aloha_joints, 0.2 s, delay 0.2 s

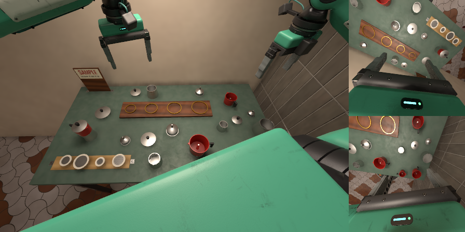R joints -34 86 62 124 104 -115 34, 361 -490 430, 0 1 -100, 0 -100 -1, 110. L joints 106 12 -86 87 -75 98 -103, 556 -49 452, 0 1 -100, 0 100 1, 110. Torso joints 786. Base. Camera 121 -37 716, 53 -20 -82, -36 -93 -1
[1.851, 0.205, -1.504, 1.515, -1.301, 1.704, -1.803, 1.00, -0.596, 1.495, 1.090, 2.166, 1.807, -2.012, 0.590, 1.00, 0.786, 0.000, 0.000, 0.000]

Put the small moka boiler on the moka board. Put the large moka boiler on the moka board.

[1.854, 0.186, -1.506, 1.503, -1.301, 1.706, -1.798, 1.00, -0.596, 1.477, 1.092, 2.157, 1.794, -2.020, 0.566, 1.00, 0.786, 0.020, 0.078, -0.108]
